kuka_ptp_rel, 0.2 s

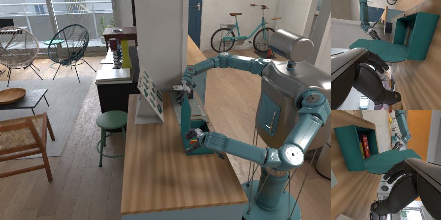R joints 94 56 -95 83 -33 40 64, 610 -221 1014, 62 29 -73, -17 96 23, 62, tips 15 8 124, 21 86 125, 4 84 125. L joints 65 42 -43 75 109 -62 -101, 627 203 1013, 60 -32 -73, 22 95 -23, 62, tips 15 -8 124, 21 -84 125, 4 -85 125. Torso joints 298. Base. Camera 809 1114 1737, -7 -86 -50, -100 10 -2

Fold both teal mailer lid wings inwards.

R: PTP_REL {A1 0.63, A2 1.21, A3 -1.00, A4 4.20, A5 -1.35, A6 -2.71, A7 2.05}
R: GRIP(62.5)
L: PTP_REL {A1 -1.51, A2 1.39, A3 -0.11, A4 4.93, A5 -0.99, A6 2.03, A7 3.06}
L: GRIP(62.5)
